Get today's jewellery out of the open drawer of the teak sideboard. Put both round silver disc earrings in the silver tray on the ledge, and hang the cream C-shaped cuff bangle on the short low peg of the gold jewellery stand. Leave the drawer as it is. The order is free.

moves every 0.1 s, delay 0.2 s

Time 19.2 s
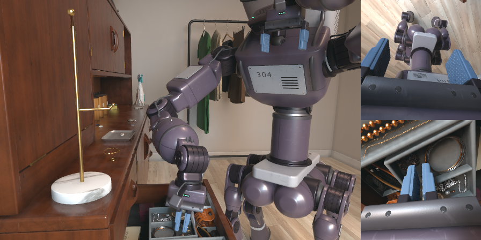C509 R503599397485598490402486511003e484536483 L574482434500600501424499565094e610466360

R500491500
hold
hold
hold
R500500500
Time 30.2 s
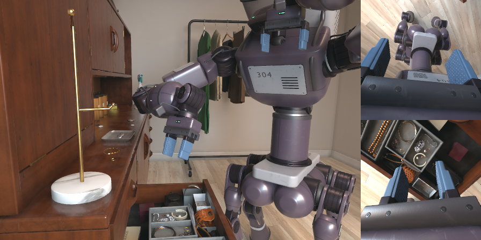C509 R499565418474590464423503563047e469530509 L575482434500600500424500565094e610466360

R497548492
R497541496
R498531500
R498519500
R499509500
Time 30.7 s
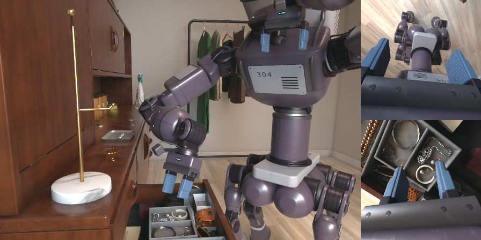C509 R498588412474590465423503564047e475539507 L574482434500600501424500565094e610466360

hold
R500501501
hold
hold
R500506499
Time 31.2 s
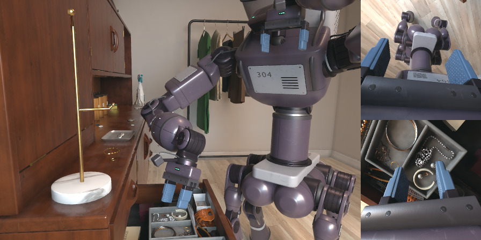C509 R498592412474590464423503564047e476539508 L574483434500600501424499565094e610466360

R500512499
R500517499
R500517499
R501514500
R501511501
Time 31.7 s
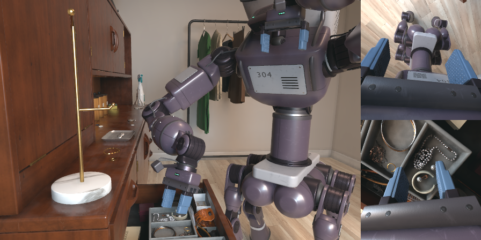C509 R498597412474590464423503564047e477541508 L574483434500600501424500565094e610466360

hold
hold
hold
R500501501500500500496
hold
hold
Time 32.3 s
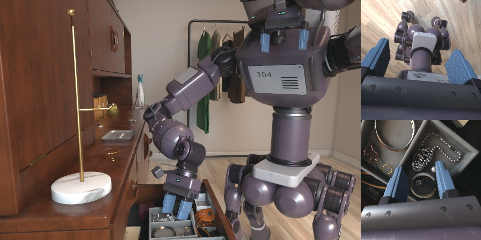C509 R498600412474590464423503564047e478543508 L574483434500600501424499565094e610466360

hold
R500500500500500500496
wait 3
R500493499
R499484498
R498472497e491487497
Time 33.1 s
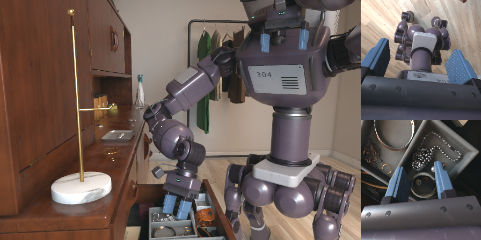C509 R499600412474590464423503563043e478543508 L574483434500600501424499565094e610466360

R498466497e490485497
R497461496498502501500e490485496
R496459495495505502500e492488496
R494458492492509505500
R493460490490512507500
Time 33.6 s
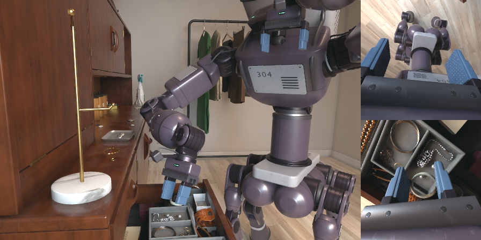C509 R497585411473589463424504565043e474536507 L574483434500600501424499565094e610466360

R493466489488514508500
R493470489487514508500
R493472490487514508500e496486487
R494471490487513508500e484462478
R493470490488513508500e479444472
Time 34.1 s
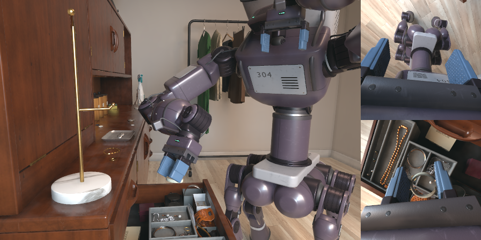C509 R494567406454577455439510578043e473534502 L574483434500600501424499565094e610466360

R493473491488514507500e484443469
R492472491488514507500e491448470
R493471492488514507500e496454471
R494471492488514508500e501461473
R494471492487514508500e504467474
